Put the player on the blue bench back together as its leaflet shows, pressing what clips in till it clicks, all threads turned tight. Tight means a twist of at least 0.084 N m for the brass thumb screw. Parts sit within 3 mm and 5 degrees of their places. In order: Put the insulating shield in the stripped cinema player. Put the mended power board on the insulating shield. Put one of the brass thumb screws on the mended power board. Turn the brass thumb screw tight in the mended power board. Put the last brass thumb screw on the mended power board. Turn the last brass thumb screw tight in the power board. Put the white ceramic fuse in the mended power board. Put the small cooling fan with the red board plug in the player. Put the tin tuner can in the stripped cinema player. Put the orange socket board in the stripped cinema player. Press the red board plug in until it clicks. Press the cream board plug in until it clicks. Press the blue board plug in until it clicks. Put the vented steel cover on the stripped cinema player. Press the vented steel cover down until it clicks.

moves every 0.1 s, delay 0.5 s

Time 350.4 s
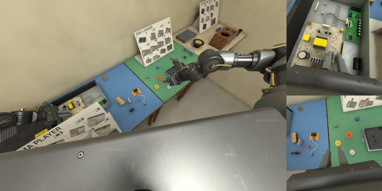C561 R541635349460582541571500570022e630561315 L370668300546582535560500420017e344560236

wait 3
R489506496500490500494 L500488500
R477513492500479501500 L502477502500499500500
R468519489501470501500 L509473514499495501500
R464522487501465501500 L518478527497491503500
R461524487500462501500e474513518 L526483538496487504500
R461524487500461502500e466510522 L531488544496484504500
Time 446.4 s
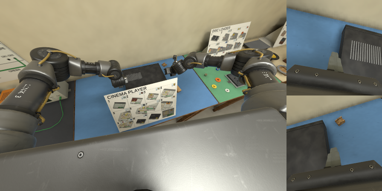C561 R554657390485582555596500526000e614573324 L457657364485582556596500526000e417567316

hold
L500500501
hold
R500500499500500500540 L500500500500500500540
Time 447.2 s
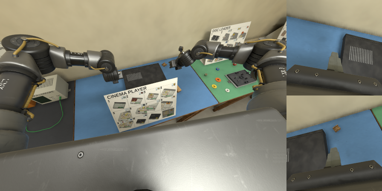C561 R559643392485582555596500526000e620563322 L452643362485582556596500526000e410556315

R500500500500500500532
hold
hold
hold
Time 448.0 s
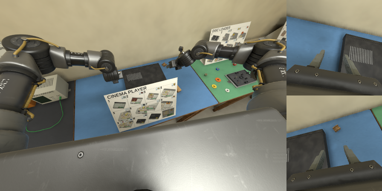C561 R559643392485582555596500526060e620563323 L452643362485582556596500526060e410556315

hold
hold
hold
hold
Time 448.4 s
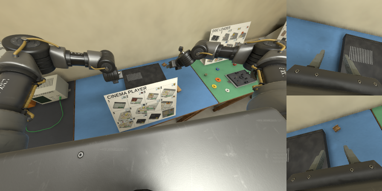C561 R559643392485582555596500526060e620563323 L452643362485582555596500526060e410556315

hold
hold
hold
hold
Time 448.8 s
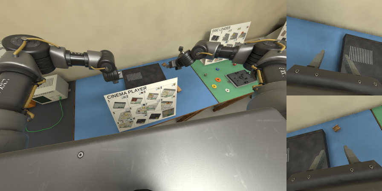C561 R559643392485582555596500526060e620563323 L452643362485582555596500526060e410556315

done
